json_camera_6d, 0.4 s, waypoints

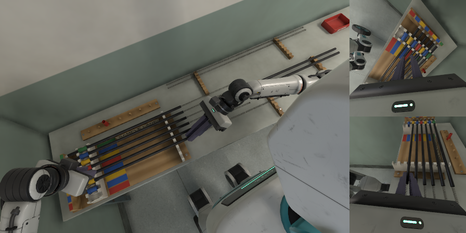R 62 79 730, -60 64 48, -38 -75 54, 11. L -287 185 606, 0 21 98, -94 -34 7, 19. Base. Camera 775, -8 -38 -92
{"right": {"position": [0.062, 0.079, 0.730], "rotation": [-0.702, -0.143, -0.697, -0.379, -0.754, 0.536], "gripper": 0.011}, "left": {"position": [-0.287, 0.185, 0.606], "rotation": [-0.344, 0.918, -0.196, -0.939, -0.336, 0.073], "gripper": 0.019}, "base": [0.000, 0.000, 0.000]}

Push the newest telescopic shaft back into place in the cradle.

{"right": {"position": [0.060, 0.081, 0.731], "rotation": [-0.701, -0.139, -0.700, -0.380, -0.757, 0.532], "gripper": 0.026}, "left": {"position": [-0.288, 0.185, 0.607], "rotation": [-0.345, 0.918, -0.196, -0.939, -0.337, 0.074], "gripper": 0.019}, "base": [0.000, 0.000, 0.000]}
